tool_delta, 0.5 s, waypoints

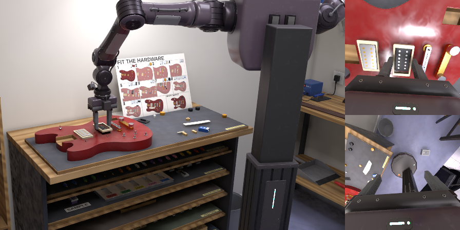R 508 275 1914, -1 100 0, 94 0 -33, 110. L -259 630 1667, 0 100 0, 81 0 59, 47. Base. Camera 714, 2 32 95, 100 -5 0

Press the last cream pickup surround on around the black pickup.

R500500500 L500501512500500500490
